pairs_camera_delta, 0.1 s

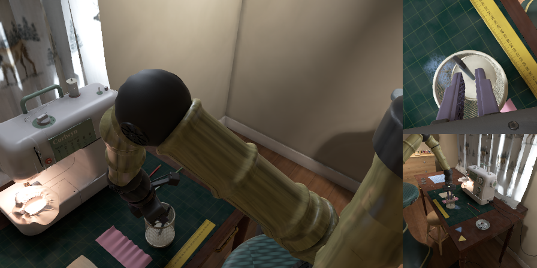R -106 219 855, 26 59 76, 53 57 -63, 15. Camera 812, 7 -77 -64

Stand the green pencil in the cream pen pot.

position x=+0 y=-2 z=-2
